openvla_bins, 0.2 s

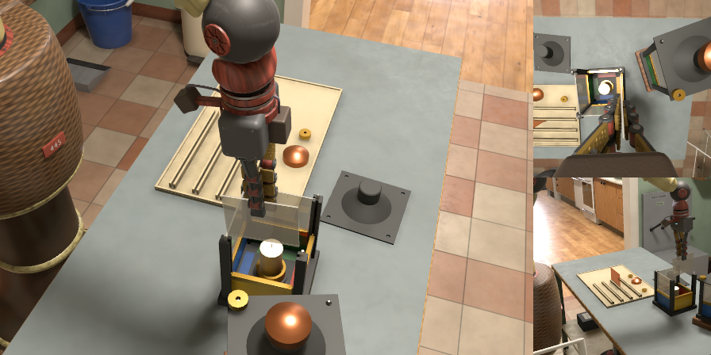R -11 35 808, 6 71 70, -26 69 -68, 2. Base. Camera 881, 2 -69 -72

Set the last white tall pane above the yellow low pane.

127 133 133 128 128 128 0 128 128 128
